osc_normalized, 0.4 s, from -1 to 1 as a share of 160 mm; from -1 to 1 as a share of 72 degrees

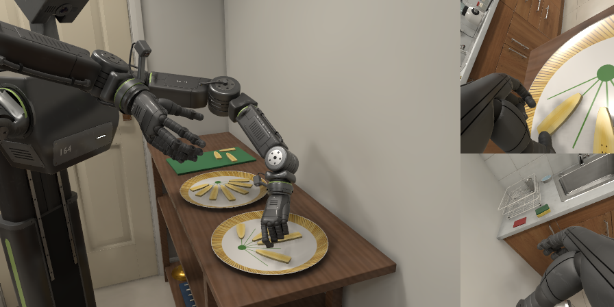R 533 -127 1205, 73 53 -43, 47 -85 -25, 81, tips 13 -10 103, 18 89 104, 3 90 105, -11 90 102, -24 88 86. L 595 104 862, 21 0 -98, 5 100 1, 23, tips 13 -14 91, 14 -63 92, 5 -37 57, -8 -34 51, -18 -34 46. Base. Camera 851 -660 1379, -41 85 -33, 90 43 -3

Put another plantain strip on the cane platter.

[0.000, 0.000, 0.000, 0.000, 0.000, 0.000, -1.00, 0.000, 0.000, 0.000, 0.000, 0.000, 0.000, 0.000, 0.000, 0.000, 0.000, 0.000, 0.000, 0.000, 0.000, 0.000, -0.145, 0.516, 0.001, -0.005, 0.016, 0.189, 0.34, -0.001, -0.008, -0.005, 0.000, 0.000, 0.000, 0.000, 0.005, 0.020, 0.000, 0.001, 0.014, 0.005, 0.008, 0.010, 0.000, 0.000, 0.000]
